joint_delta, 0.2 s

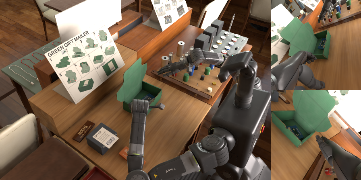R joints 72 55 -47 126 62 -88 43, 477 -200 892, 0 0 -100, 96 28 0, 29, tips 56 104 74, 26 143 96, 4 153 102, -17 145 98, -40 122 85. L joints 75 56 -47 120 81 -79 11, 465 180 907, 1 0 -100, -68 73 0, 80, tips 15 1 124, 21 -94 126, 4 -94 125, -13 -94 121, -28 -96 107. Torso joints 173. Base. Camera 24 801 1858, 43 -57 -70, -80 -61 0

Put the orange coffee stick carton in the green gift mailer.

R500499499499499499499501t500500500i500500500m500500499l500501499 L442610560461695511207501t500500500i500500500m500500500r500500500l500500500 B500500500
